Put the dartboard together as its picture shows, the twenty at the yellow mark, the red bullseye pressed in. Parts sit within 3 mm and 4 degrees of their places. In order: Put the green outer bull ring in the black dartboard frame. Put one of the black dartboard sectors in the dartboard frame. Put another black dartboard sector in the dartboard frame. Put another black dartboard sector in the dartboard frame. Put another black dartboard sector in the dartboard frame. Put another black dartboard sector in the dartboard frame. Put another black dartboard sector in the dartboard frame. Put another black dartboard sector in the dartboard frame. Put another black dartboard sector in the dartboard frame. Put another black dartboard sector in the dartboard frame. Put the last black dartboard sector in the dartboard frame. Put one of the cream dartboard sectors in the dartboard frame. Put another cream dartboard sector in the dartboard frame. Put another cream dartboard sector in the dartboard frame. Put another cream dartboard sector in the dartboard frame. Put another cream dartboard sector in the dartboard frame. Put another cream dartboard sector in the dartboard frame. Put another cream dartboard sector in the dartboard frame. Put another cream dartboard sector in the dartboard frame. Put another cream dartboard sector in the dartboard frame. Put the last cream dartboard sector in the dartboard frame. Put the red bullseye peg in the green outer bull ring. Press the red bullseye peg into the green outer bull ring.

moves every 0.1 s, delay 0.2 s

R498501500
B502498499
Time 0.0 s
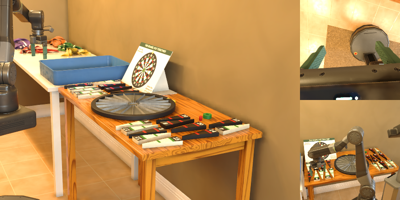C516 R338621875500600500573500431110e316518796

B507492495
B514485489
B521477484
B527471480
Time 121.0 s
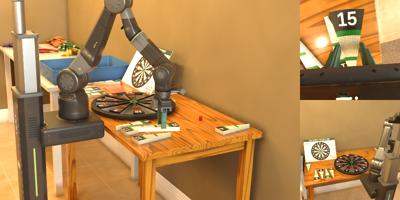C516 R511659693500600500523500403040e462530727

R487499531501519500500
R486499532501518500500
R486499532500518500500
R486499532500519500500
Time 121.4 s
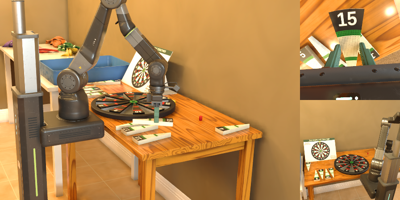C516 R506658707500600500494500400040e457526735

R487499532501519500500
R486499531501518500500
R486499531500518500500
R487499532500519500500
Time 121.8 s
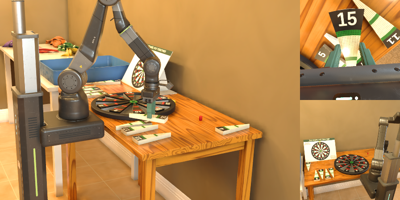C516 R500658721500600500466500406040e452523742

R487500532500519500500
R487500531501519500500
R486499531501519500500
R486499531500519500500
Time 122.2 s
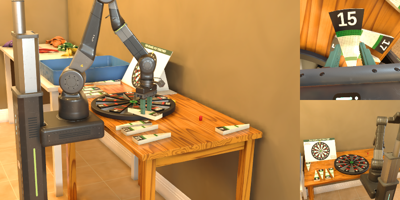C516 R494658735500600499440499420040e447521748

R486499532500518500500
R487499531501518500500
R487499531501519500500
R487500531501519500500
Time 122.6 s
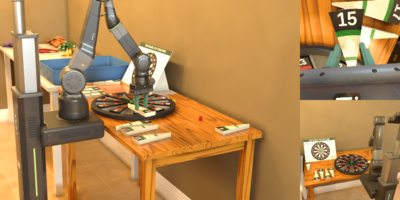C516 R488658749500600499420499440040e442519754

R487500531500519500500
R487499531500519500500
R487499531501519500500
R487500531501519500500
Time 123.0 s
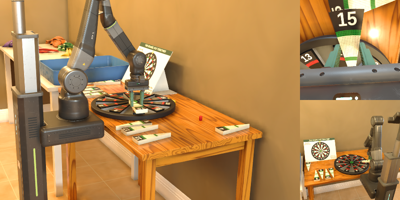C516 R482658763500600499406500466040e438519760

R487501531501518500500
R487504531500518500500
R487507529500518500500
R491512521501513500500
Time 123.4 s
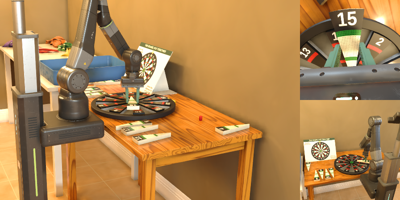C516 R477658775500600500400500491040e434519765

R495515512501507500500
R498510505
R499503501500501500500
hold
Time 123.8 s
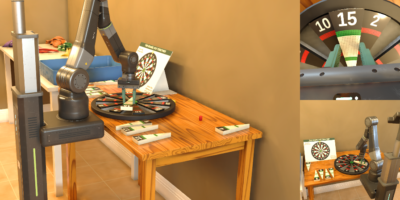C516 R473663787500600500401500514040e436521773

hold
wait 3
R501500499
hold
hold
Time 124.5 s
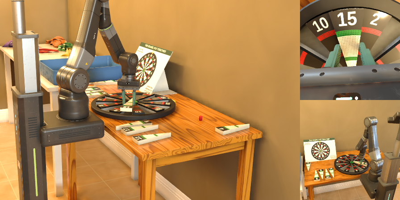C516 R473664787500600500401500515040e436521774

R499499499
hold
R499501499
R500505500
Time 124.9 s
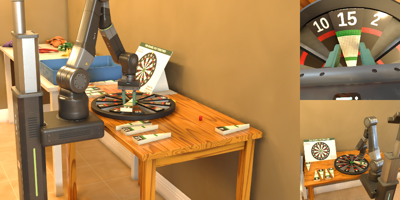C516 R473664787500600500401500515040e437522774

R500507500
R500507500
R499506499
R499505499
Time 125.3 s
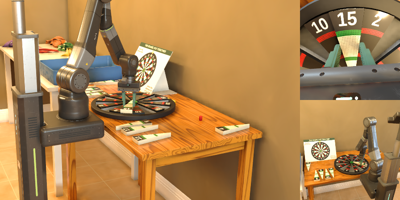C516 R473667787500600500401500515040e438523776

R500503500
R500501500
R500501499500500500514
hold
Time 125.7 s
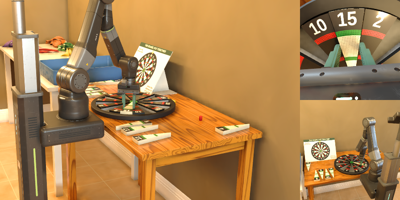C516 R473669787500600500401500515040e441524778

hold
hold
hold
hold
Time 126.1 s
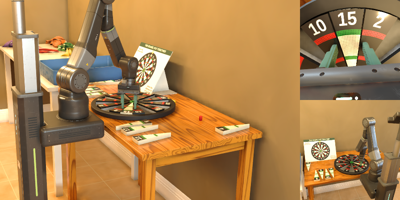C516 R473669787500600500401500515054e441524778

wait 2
R501491499
R505483497500501500500
R518483491500505500500
R532489485500508500500
R543494481500509500500
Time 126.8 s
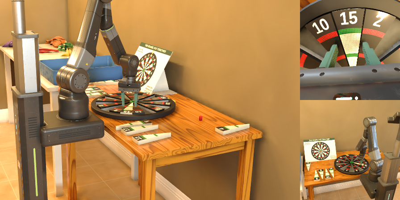C516 R474665786500600500401500515054e438522775

R548497478500510500500
R550499476500511500500
R550500476500511499500
R550500477499511499500
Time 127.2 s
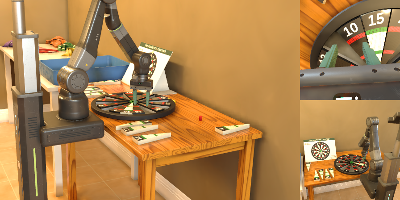C516 R491662779500600500404499529054e446523769

R550500477499511500500
R550500477500511500500
R550500477500511499500
R549500477499511499500
